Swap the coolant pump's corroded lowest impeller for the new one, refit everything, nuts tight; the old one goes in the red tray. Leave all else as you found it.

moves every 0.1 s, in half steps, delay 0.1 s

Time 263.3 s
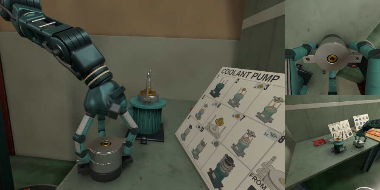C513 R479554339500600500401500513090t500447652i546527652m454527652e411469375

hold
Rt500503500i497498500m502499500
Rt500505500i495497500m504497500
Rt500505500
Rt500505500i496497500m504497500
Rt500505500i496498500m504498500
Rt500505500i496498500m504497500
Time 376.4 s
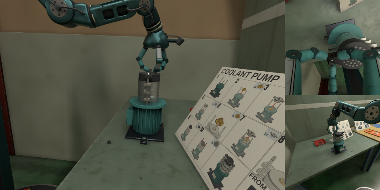C513 R511514415500600501424500435028t500479636i518510636m478513637e432467401

R458502523m504498499
R450502491
R457504465
R485500452i495497498
R523500458
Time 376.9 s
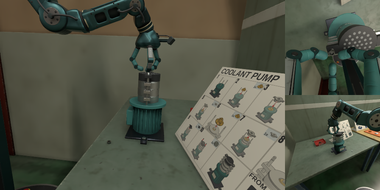C513 R503514413501600501424501435027t500476637i519511636m482510636e425472399

R548504473m499500500
R554504497t500505498i501500500
R540502527
R505498546
R479496554m506496498
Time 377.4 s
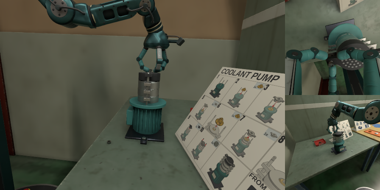C513 R511514414500600501424500435029t500479636i519511636m477513638e432467401

R460502529t500499500m506497498
R452502493m502499499
R459506463i495497498
R485500448i493496497m499500500
R521498456i497498499
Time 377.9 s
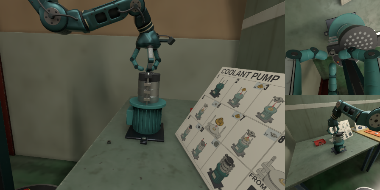C513 R503514413501600501424501435028t500476637i519511636m482510636e425472399

R548502473i499500500
R554506499t500507498
R537502529
R505498548t500501500
R481498556m506497498
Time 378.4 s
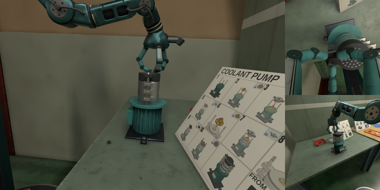C513 R511514414500600501424501435028t500480636i518510636m477513638e432467401

R460502529m505497498
R452502493m502499500
R457506463
R483500450i494497497
R519498458i498499499
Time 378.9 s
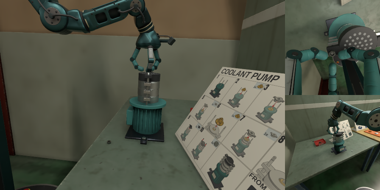C513 R503514413501600501424501435028t500476637i519511636m482510637e425472399

R546502473
R554506499t500506498
R540504527
R505498546t500501500
R481498554t500499500i501500501
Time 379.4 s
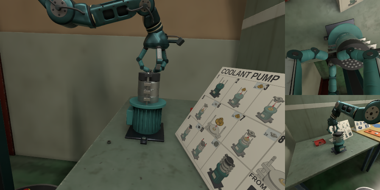C513 R510515414500600501424500435028t500480636i518510636m478513638e432467401

R460502529m505497498
R452504495m501499499
R457508465i495497498
R483500450i494497498
R521500456
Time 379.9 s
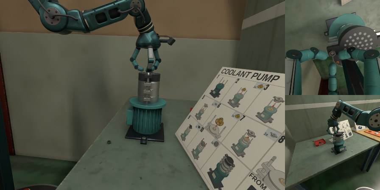C513 R503515413501600501424501435028t500476638i519511637m482510636e425472399

R548502473t500503499i499500500
R552506499t500506498
R538502525
R500498526t500501500i501500500
R476498520
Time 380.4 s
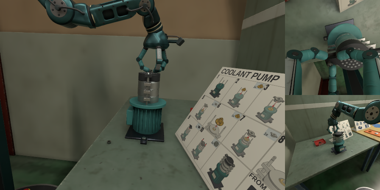C513 R510515413500600501424501435028t500479636i518510636m478513638e432467400

R476502510t500499500m505497498
hold
Rm501500500
hold
hold
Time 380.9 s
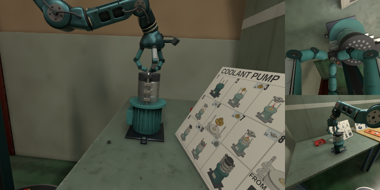C513 R507515414500600501424500435026t500479636i518511636m482510636e429470400

hold
R500500504
hold
hold
hold
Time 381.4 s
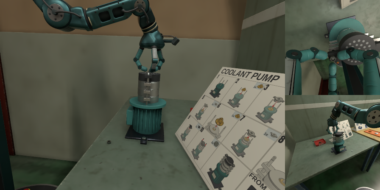C513 R507515414500600501424500435026t500478636i518511636m482510636e429470400

R488500490
R482500482
R502500478
R528500480
R540500503t500503499
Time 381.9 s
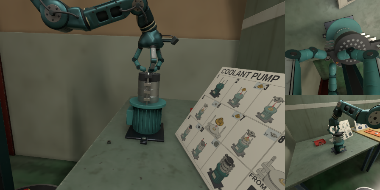C513 R508515410500600500424500435026t500478637i518511636m482510636e429469398

R533500533
R505500550
R483500552
R460504525
R450502493
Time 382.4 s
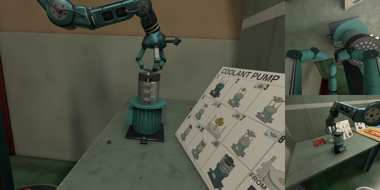C513 R508514418501600500424501435029t500479636i522513638m482511637e429469402

R455504463
R481500452i494496498
R521500458
R548504473i499500500
R556504499
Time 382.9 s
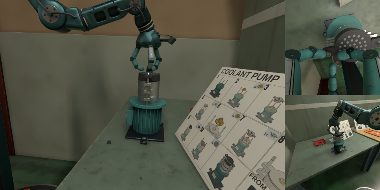C513 R507515411500600500424500435026t500477637i518510636m482511637e429469398

R540502527
R505498546m501499500
R479500552m506497498
R460502529m504498498
R452502495
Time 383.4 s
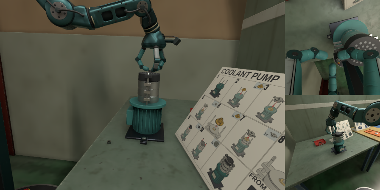C513 R508514418502600500424501435030t500479636i523514639m481511636e429469402

R455506465m501500500
R481502450i493496497
R521500456i497498499m500500501
R551504471t500502499i499500500
R556504499t500505497
